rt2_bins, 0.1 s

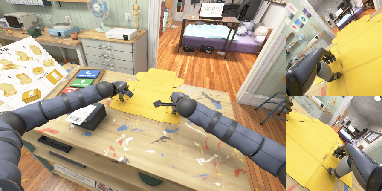R 652 55 27, 31 8 -95, 92 21 32, 45, tips 16 17 124, 21 77 125, 4 77 125, -13 78 122, -28 79 109. L 649 330 25, 31 4 -95, -94 -10 -31, 44, tips 15 -18 124, 21 -77 125, 4 -77 126, -12 -77 122, -27 -80 109. Base. Head 20 39. Camera 130 29 505, 73 27 -63, 34 -94 0

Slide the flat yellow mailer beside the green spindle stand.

0 127 128 128 128 128 128 116 128 128 128 128 128 128 128 128 128 128 128 128 128 128 128 127 128 128 128 128 128 120 128 128 128 128 128 128 128 128 128 128 128 128 128 128 128 128 128 128 128 128
